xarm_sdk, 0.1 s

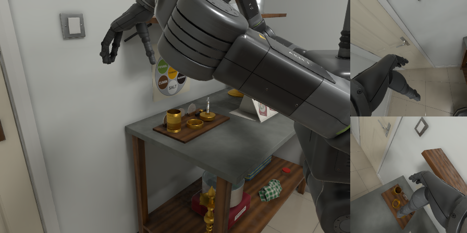R 396 -311 432, -1 0 -100, 100 0 -1, 96, tips 15 -12 123, 21 106 124, 4 106 125, -13 107 122, -28 104 102. L 532 36 409, 0 0 -100, -100 0 0, 96, tips 15 12 123, 21 -106 124, 4 -106 125, -13 -107 122, -28 -104 102. Base. Camera 251 673 530, 23 -89 -38, -97 -25 0
right.set_servo_cartesian([396.1, -311.3, 431.6, -179.7, 0.2, 90.0])
right.set_gripper_position(850)
right.move_thumb(14.9, -12.0, 123.1)
right.move_index(21.1, 105.6, 124.2)
right.move_middle(3.9, 106.3, 125.3)
right.move_ring(-12.5, 106.7, 121.6)
right.move_little(-28.2, 104.3, 102.2)
left.set_servo_cartesian([532.3, 36.2, 408.7, 179.9, -0.2, -89.9])
left.set_gripper_position(850)
left.move_thumb(15.1, 12.0, 123.1)
left.move_index(21.1, -105.7, 124.2)
left.move_middle(4.0, -106.2, 125.3)
left.move_ring(-12.5, -106.9, 121.5)
left.move_little(-28.1, -104.4, 102.2)
base.move(0.0, 0.0, 0.0)

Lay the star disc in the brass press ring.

right.set_servo_cartesian([393.7, -316.8, 431.0, -179.8, -0.1, 90.0])
left.set_servo_cartesian([530.2, 30.7, 410.4, 180.0, 0.1, -89.9])
base.move(-0.5, -1.1, 0.0)
